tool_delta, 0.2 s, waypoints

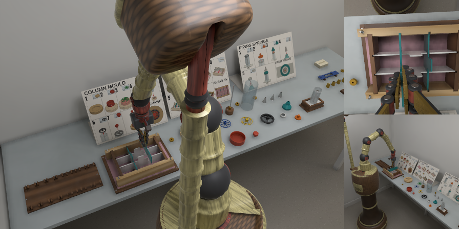R -128 1161 1020, 1 100 0, -91 1 -42, 3. Base. Camera 1317, 0 69 72, 100 0 0

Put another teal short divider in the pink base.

R502499501499500500497 B500500500
